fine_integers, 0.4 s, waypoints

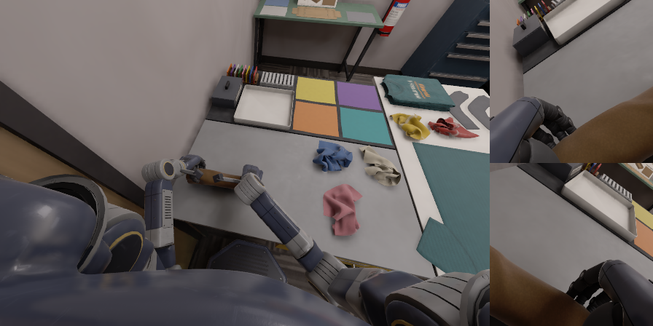R 396 76 826, 0 11 -99, 100 0 0, 46, tips 15 12 124, 21 73 125, 4 74 125, -13 67 122, -28 68 110. L 396 275 826, 0 -10 -99, -100 0 0, 48, tips 15 -12 124, 21 -76 126, 4 -75 126, -13 -67 122, -28 -70 109. Base. Head 12 58. Camera 100 15 1462, 52 11 -85, 21 -98 0
39643,7621,82639,-21635,-21721,-1160,4634,1489,1193,12420,2106,7293,12537,403,7360,12541,-1280,6687,12192,-2807,6810,10960,39614,27478,82618,21731,-21640,1153,4794,1473,-1250,12435,2108,-7619,12554,439,-7469,12554,-1255,-6722,12163,-2805,-6971,10921,0,0,0,2090,10120

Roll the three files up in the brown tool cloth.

37194,7709,80235,-21607,-21726,-1168,3152,1637,3133,12132,2087,6199,12329,428,6672,12357,-1250,6614,12152,-2790,6878,10956,37236,27384,80313,21708,-21646,1162,3337,1660,-3237,12138,2098,-6335,12340,456,-6783,12365,-1260,-6803,12167,-2798,-6956,10920,14,0,-1,2077,10111
